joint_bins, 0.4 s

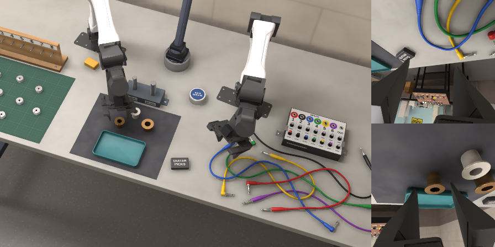R joints 40 9 115 29 93 4, 346 -65 41, 38 26 -89, -58 81 -1, 56. L joints -13 -12 122 50 70 -38, 331 330 97, 41 -25 -88, 49 87 -2, 75. Camera 1238 493 1562, -53 -18 -83, -41 91 6

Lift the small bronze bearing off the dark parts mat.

127 135 136 105 126 128 190 128 128 128 128 128 128 255
